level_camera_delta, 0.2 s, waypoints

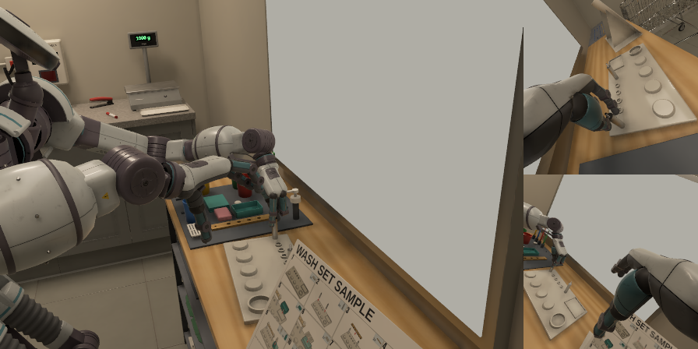R -88 413 887, 34 88 32, 65 -47 60, 119, tips 21 -14 152, 30 130 154, 6 130 155. L 2 679 1367, 2 100 -2, -45 3 89, 0, tips 6 -48 153, 38 -71 155, 9 -55 87. Base. Camera 762, -2 36 93, 100 5 0

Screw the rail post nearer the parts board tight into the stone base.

R500500500t500500500i500500500m500500500 L500500500500500500505t507508500i494492500m500500499 B500500500
